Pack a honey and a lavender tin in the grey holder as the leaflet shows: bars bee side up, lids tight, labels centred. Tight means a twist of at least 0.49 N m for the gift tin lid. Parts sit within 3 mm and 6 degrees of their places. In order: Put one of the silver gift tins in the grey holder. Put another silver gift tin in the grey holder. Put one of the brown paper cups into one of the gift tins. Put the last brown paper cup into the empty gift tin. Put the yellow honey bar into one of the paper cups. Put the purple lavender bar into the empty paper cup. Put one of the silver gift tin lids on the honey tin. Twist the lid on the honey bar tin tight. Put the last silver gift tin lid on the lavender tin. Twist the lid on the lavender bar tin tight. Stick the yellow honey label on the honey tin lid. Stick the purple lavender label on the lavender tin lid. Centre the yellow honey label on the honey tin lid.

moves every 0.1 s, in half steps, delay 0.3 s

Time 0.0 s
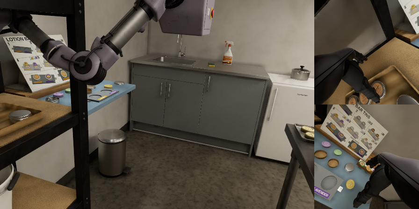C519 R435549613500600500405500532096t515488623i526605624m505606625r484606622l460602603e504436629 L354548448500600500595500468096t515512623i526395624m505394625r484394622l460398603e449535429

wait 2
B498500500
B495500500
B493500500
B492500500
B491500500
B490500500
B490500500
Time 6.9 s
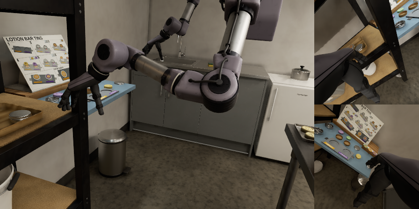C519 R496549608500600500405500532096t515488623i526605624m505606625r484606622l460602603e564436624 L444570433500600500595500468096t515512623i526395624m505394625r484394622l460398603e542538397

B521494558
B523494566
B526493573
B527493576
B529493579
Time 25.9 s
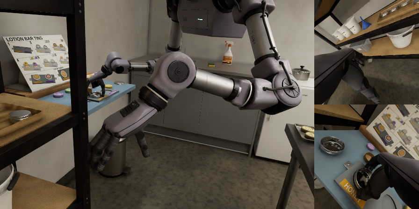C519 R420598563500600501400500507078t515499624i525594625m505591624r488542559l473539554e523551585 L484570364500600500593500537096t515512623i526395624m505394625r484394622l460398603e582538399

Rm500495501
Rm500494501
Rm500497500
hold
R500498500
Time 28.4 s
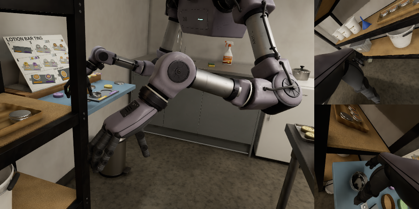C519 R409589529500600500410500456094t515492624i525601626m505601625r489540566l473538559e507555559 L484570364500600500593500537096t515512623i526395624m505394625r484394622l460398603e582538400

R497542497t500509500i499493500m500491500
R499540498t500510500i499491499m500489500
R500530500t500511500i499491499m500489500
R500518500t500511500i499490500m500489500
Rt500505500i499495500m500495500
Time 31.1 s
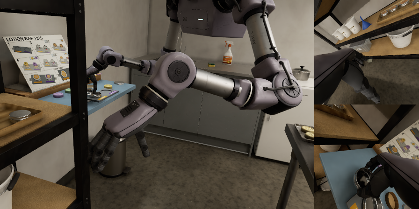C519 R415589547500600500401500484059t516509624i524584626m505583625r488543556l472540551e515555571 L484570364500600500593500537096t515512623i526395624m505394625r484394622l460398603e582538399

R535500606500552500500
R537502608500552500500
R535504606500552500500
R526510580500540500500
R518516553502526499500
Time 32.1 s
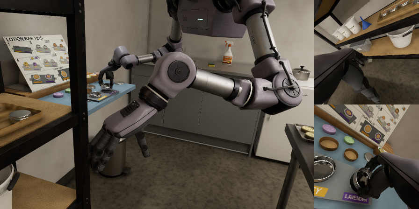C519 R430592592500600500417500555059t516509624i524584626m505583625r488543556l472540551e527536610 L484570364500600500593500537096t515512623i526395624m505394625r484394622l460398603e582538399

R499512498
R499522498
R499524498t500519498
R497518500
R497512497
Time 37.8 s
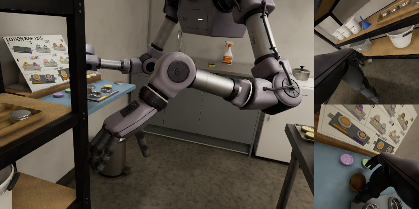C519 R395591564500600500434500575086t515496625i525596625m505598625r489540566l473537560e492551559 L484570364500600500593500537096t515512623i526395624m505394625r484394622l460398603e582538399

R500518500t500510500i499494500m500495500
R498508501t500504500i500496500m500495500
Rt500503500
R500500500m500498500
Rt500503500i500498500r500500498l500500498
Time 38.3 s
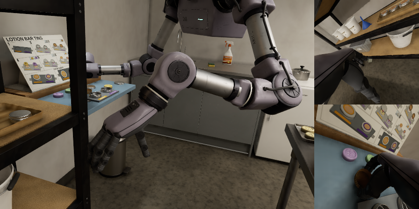C519 R394600564500600500434500576058t515510625i524583625m505584625r489540566l473537560e492551558 L484570364500600500593500537096t515512623i526395624m505394625r484394622l460398603e582538399

Rt500504500i500497500m500498500r500500497
Rl500500497
R500496500i500497500r500500497
R503478500i500497500l500501498
R510458499t501504500i500497500
R537450500l500501499
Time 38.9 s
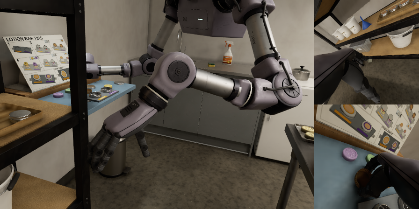C519 R394600564500600500434500576055t515511625i524582625m505581625r489540563l473537557e492551558 L484570364500600500593500537096t515512623i526395624m505394625r484394622l460398603e582538399

R568456500
R592474500
R595492498
R581500499t500503500i500497500m500499500
R558502500
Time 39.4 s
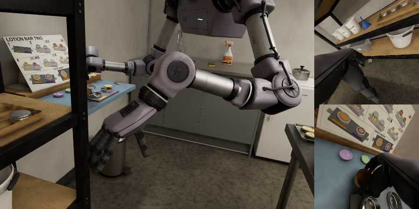C519 R404589564499600500434499576054t515512625i524581625m505581625r489540561l473538555e503554562 L484570364500600500593500537096t515512623i526395624m505394625r484394622l460398603e582538399

R530502501t499502500i500498500l500500501
R513500500r500500501
R504500499t500501500i500499500
Rr500500502l500499501
Rl500499501
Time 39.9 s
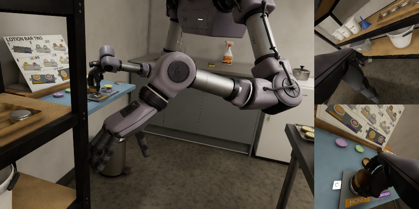C519 R420589563499600500434499575053t515512625i524580625m505580625r489540561l473538555e515556564 L484570364500600500593500537096t515512623i526395624m505394625r484394622l460398603e582538399

Rr500500502l500500502
R500502500
R499510498t500500499l500500501
R499520498r500500501
R499522498
R500520500t500501500
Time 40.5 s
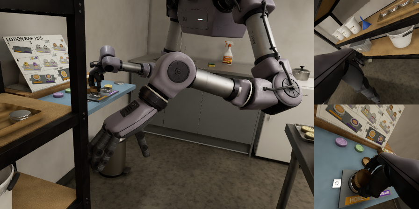C519 R420589563500600500434500576054t515512625i524581625m505580625r489540564l473538558e516556563 L484570364500600500593500537096t515512623i526395624m505394625r484394622l460398603e582538399

R500516500m500501500
R500512500
hold
hold
R500500500500500500500
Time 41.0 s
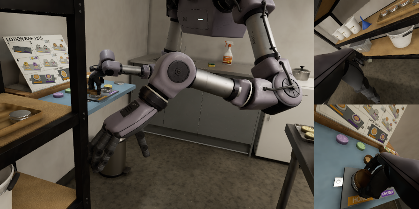C519 R420594563499600501434499576054t515511624i524580625m505580625r489540565l473538558e516556563 L484570364500600500593500537096t515512623i526395624m505394625r484394622l460398603e582538400

Rl500500501
hold
hold
hold
R502502499t500501500
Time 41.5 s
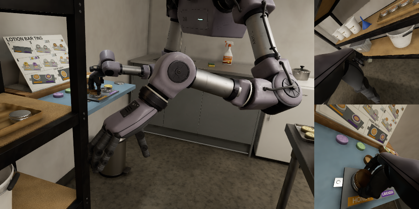C519 R420594563499600501435499576054t515511624i524580625m505580625r489540565l473538559e516556563 L484570364500600500593500537096t515512623i526395624m505394625r484394622l460398603e582538400

R502502499499500498500t500499500i500501500
hold
Rt500498500i500501500m500501500
Ri500501500
Rt500497500i500503500m500503500
Rt500494500i501508500m500507500
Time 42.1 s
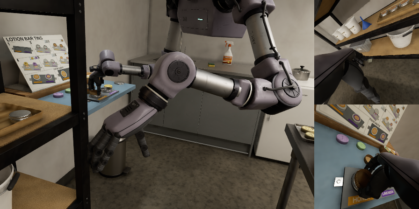C519 R420594563500600500435500576056t514510624i524581625m505581625r489540565l473538559e516556563 L484570364500600500593500537096t515512623i526395624m505394625r484394622l460398603e582538399

Rt500492500i501512500m500511500r500500501
Rt500490500i501512500m500511500
Rt501490500i501509500m500510500
Rt501494500
hold
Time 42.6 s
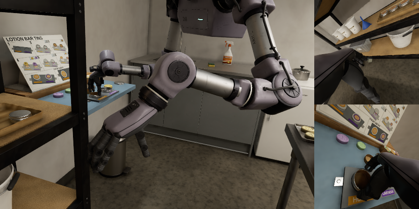C519 R420595563500600500435500576076t514502624i525593625m505592625r489540566l473538559e516556563 L484570364500600500593500537096t515512623i526395624m505394625r484394622l460398603e582538399

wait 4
R500498500
R500494500
R495482507
R489470515
R470470536500510500500
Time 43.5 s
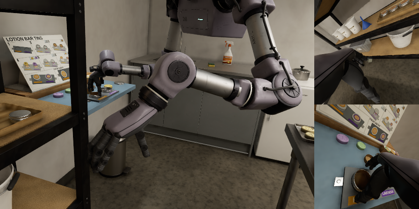C519 R420594563500600500435500576087t515496624i525598625m505598625r489540566l473538559e516556563 L484570364500600500593500537096t515512623i526395624m505394625r484394622l460398603e582538399

R453482556500522500500
R442492571500528500500
R440498572500526500500
R450498561500522500500
R464498544500516500500
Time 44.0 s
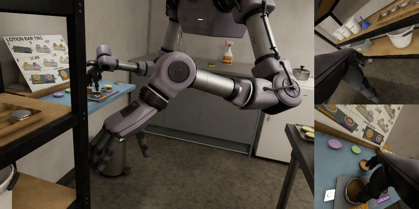C519 R413589572500600500442500582087t515496624i525598625m505598625r489540566l473538559e505553571 L484570364500600500593500537096t515512623i526395624m505394625r484394622l460398603e582538399

R481500524500510500500
R492500509
R497500503
R498500501
hold
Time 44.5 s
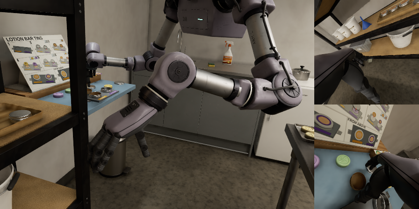C519 R403588584500600499456501590087t515496624i525598625m505598625r489540566l473538559e495549576 L484570364500600500593500537096t515512623i526395624m505394625r484394622l460398603e582538399

hold
R500518500t500502500i500499500m500499500
R498536501t500506500i500495500m500495500
R500544500502500499500t500509500i499492500m500492500
R500542500t500510500i499490500m500489500
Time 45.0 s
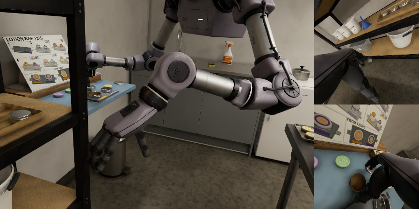C519 R403589584500600500456500590087t515496624i525598625m505598625r489540566l473538559e495549576 L484570364500600500593500537096t515512623i526395624m505394625r484394622l460398603e582538399

R500532500t500511500i499489500m500489500
R501520502t500506500i500495500m500495500
R498508501t500505500i500495500m500495500
Rt500502500i500499500m500499500
R500500500t500504500i500498500m500498500r500500498l500500499
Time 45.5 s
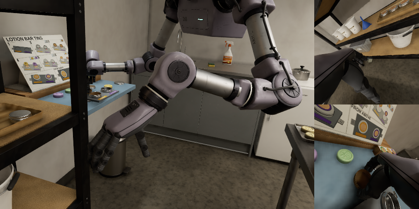C519 R403599585500600500456500590059t515510624i524584625m505584625r489540566l473538559e495550573 L484570364500600500593500537096t515512623i526395624m505394625r484394622l460398603e582538400

Rt500499500i500499500m500498500r500499500l500500501
Rt500503500i500498500l500500499
Rt500503500r500500498l500500498
Rt500505500i500497500m500498500
Rr500500497l500500498
Rr500501498l500501498
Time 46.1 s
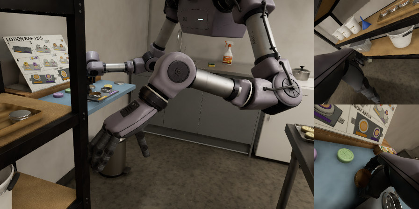C519 R403599585500600500456500590056t515511624i524583625m505582625r489540565l473538558e495550573 L484570364500600500593500537096t515512623i526395624m505394625r484394622l460398603e582538399

Rt500504500i500497500m500498500r500501498
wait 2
R503476500
R510452502t500503500i500498500
R540446510t500502500i500499500r500500501l500500501
R574458519m500499500l500499501
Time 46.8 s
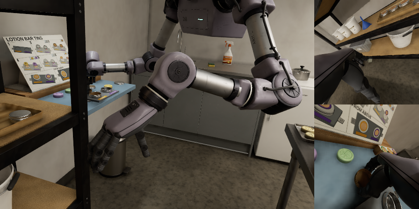C519 R403599585500600500456500590054t515512624i524582625m505581625r488541561l473539555e495550573 L484570364500600500593500537096t515512623i526395624m505394625r484394622l460398603e582538399

R597480525500500500500t501501500r500499502
R600492525l500499501
R585500520r500499502l500500501
R560502515t500501500m500500499
R533502508l500500501
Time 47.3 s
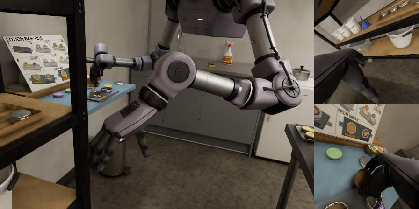C519 R419589589499600501456499590054t515512625i524582626m505581626r489541562l473538556e512549588 L484570364500600500593500537096t515512623i526395624m505394625r484394622l460398603e582538399

R515500505r500500501l500500501
hold
Rt500503500
Rm500499501r500501499l500500499
hold
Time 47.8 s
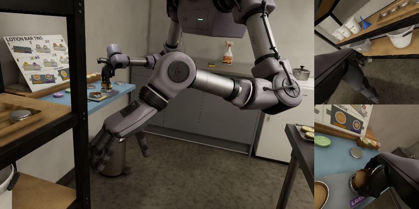C519 R430589592500600500456499590054t516512625i524582626m505581625r489540564l473538558e520547595 L484570364500600500593500537096t515512623i526395624m505394625r484394622l460398603e582538399

R500502500i500498500r500500498
R502510499r500500499
R500518497t500501500i500499500
R500522497
R500520500r500500501
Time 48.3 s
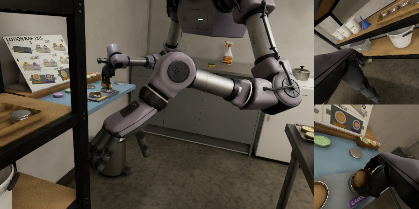C519 R430589592500600500456500590053t516513625i524581626m505581626r489541563l473538557e520547594 L484570364500600500593500537096t515512623i526395624m505394625r484394622l460398603e582538400

R500516500l500500501
R500512500
Rr500500501
Rt499501500
hold
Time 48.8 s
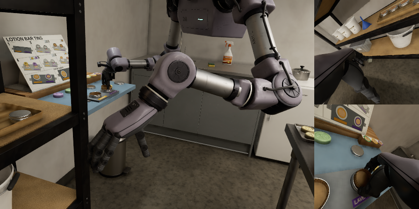C519 R430594591500600500456500590053t515513625i524581626m505580626r489541564l473538557e521548592 L484570364500600500593500537096t515512623i526395624m505394625r484394622l460398603e582538400

Rl500500501
Rt500501500
Rt501500500l500499500
R500500500i500501500m500501500l500500499
Rt500499500
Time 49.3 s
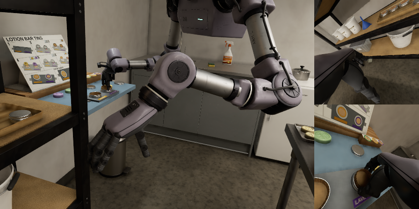C519 R430594591500600500456500590054t515512625i524581626m505580626r489541564l473538559e521548592 L484570364500600500593500537096t515512623i526395624m505394625r484394622l460398603e582538400

Rt500499500i500502500m500502500
Rt500498500m500502500
Rt500496500i500503500m500503500
Rt500493500i501506500m500507500l500500501
Rt500491500i501509500m500510500r500500501
hold
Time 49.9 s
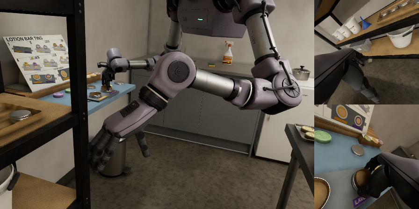C519 R430594591500600500456500590058t515510625i524584626m505583626r489541564l473538558e521548592 L484570364500600500593500537096t515512623i526395624m505394625r484394622l460398603e582538399

Rl500500501
Ri500501500r500500501
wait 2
R500498500
R500496500
R500490500
R501474502
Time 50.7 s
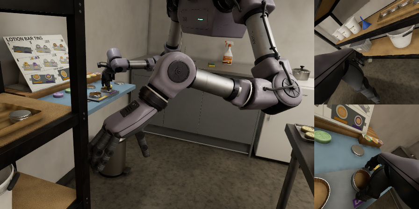C519 R430594591500600500456500590077t515501625i525593626m505593626r489541566l473538559e521548592 L484570364500600500593500537096t515512623i526395624m505394625r484394622l460398603e582538399

R504456502500498500500
R512452505500492500500
R522456507500482500500
R525470508499474498500
R523484509499468498500
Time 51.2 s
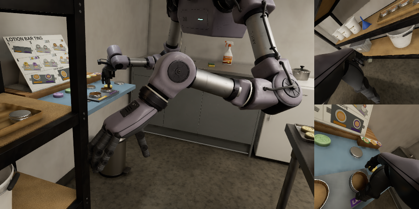C519 R431589591500600500455500590077t515501625i525593626m505593626r489541566l473538559e520547595 L484570364500600500593500537096t515512623i526395624m505394625r484394622l460398603e582538399

R523492509500466500500
R525496508500464500500
R521498506499472498500
R517500504499478498500
R508500501
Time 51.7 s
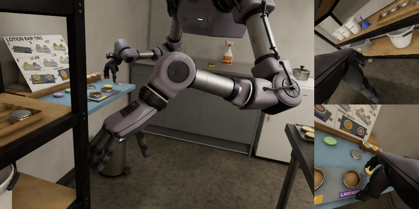C519 R437581594500600501433499574077t515501625i525593626m505593626r489541566l473538559e527530617 L484570364500600500593500537096t515512623i526395624m505394625r484394622l460398603e582538399

hold
hold
R500500500
B500499500
B496494502
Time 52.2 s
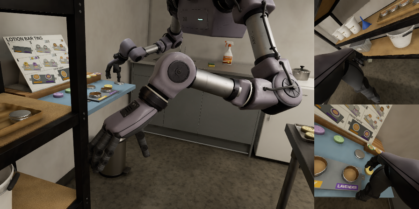C519 R440581594500600500424500565077t515501625i525593626m505593626r489541566l473538559e527521624 L484570364500600500593500537096t515512623i526395624m505394625r484394622l460398603e582538399

B490485507
B484473512
B478463516
B473454519
B469447522
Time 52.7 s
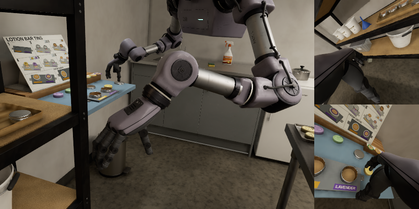C519 R440582597500600500423500564077t515501625i525593626m505593626r489541566l473538559e526521627 L486570368500600500592500538096t515512623i526395624m505394625r484394622l460398603e583538403

B468445524
B468444524
B468446523
B470450521
B474457519
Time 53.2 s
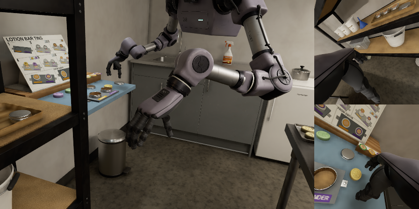C519 R437581621500600500418500557077t515501625i525593626m505593626r489541566l473538559e520521659 L503570396500600500589500546096t515512623i526395624m505394625r484394622l460398603e597538441

R500500497 B480467515
B486476511
B493488505
B496495505
B493494514
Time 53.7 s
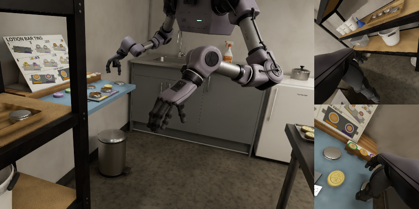C519 R433581637500600500415500552077t515501625i525593626m505593626r489541566l473538559e514521679 L513570416500600500586500552096t515512623i526395624m505394625r484394622l460398603e604538465

B485487529
B476478545
B470472556
B466467566
B463464571
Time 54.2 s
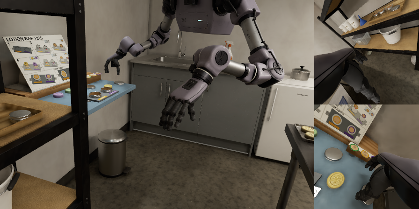C519 R430581635500600500411500545077t515501625i525593626m505593626r489541566l473538559e507521686 L528570422500600500581500558096t515512623i526395624m505394625r484394622l460398603e614538480

B461462575
B462463573
B464464570
B467468564
B472474554
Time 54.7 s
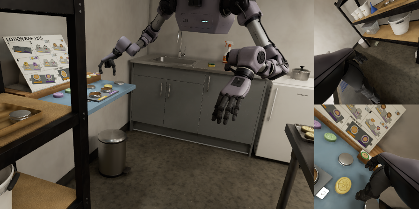C519 R424582628500600501403500523077t515501625i525593626m505593626r489541566l473538559e489521693 L568570443500600500565500576096t515512623i526395624m505394625r484394622l460398603e636538514

B479481540
B486487526
B494494512
hold
hold
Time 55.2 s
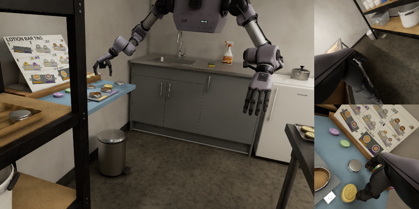C519 R419581619500600501400500503077t515501625i525593626m505593626r489541566l473538559e467521697 L598570468500600500548500587096t515512623i526395624m505394625r484394622l460398603e652538557

hold
hold
hold
R517514501500502500500t500498500i500502500m500502500
R533526501500504500500t500497500i500503500m500503500
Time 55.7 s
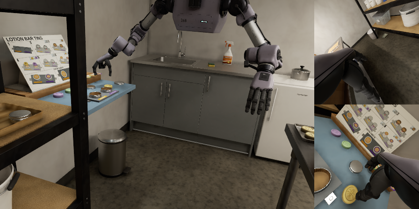C519 R419581619500600500400500502077t515501625i525593626m505593626r489541566l473538559e467521697 L599570468500600500548500588096t515512623i526395624m505394625r484394622l460398603e652538558

R544534499500506500500
R537528500500506500500
R523518502
R510508502
hold
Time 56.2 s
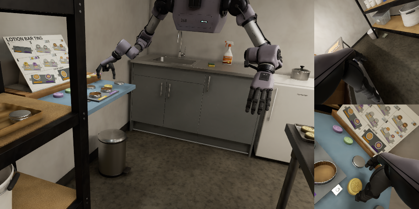C519 R426587619500600500400500506082t515498625i525595626m505595626r489541566l473538559e483534694 L599570468500600500548500588096t515512623i526395624m505394625r484394622l460398603e652538558

R500502500
hold
hold
R499518498t500501500i500499500m500499500
R499538498t500504500i500496500m500495500
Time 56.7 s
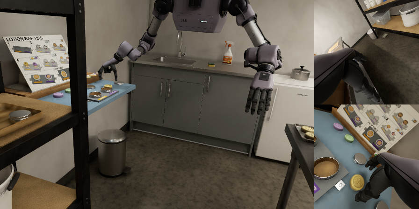C519 R428588619500600500400500506082t515498625i525595626m505595626r489541566l473538559e485535693 L599570468500600500548500588096t515512623i526395624m505394625r484394622l460398603e652538558

R502548499t500508500i499492500m500492500
R500544500498500501500t500510500i499490500m500489500
R500536500t500511500i499489500m500489500
R500522500t500510500i499489500m500489500
Rt500510500i499490500m500495500
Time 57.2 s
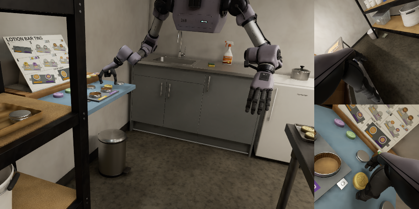C519 R428596619501600500400501506071t515503625i524590626m505590626r489541566l473538559e490539691 L599570468500600500548500588096t515512623i526395624m505394625r484394622l460398603e652538558

Rt500503500i500496500m500495500
Rt500499500m500499500
Rt500504499i500497499m500496499r500500499l500500499
Rt501511499i500495499m500495499r500500497l500500497
Rt501513498i500495499m500494498
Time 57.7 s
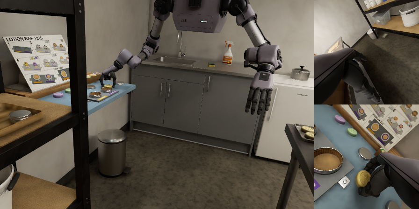C519 R428600619500600500400500506050t515513625i523578626m505578626r489541566l473538559e493541689 L599570468500600500548500588096t515512623i526395624m505394625r484394622l460398603e652538558

R499498498t501514498i499493499m500493498r500500497
R499480498i499492499m500492498r500500497l500500498
R499458493l500500498
R495448470500492500500r500500497l500500498
R492450441500484500500r500501497l500501498
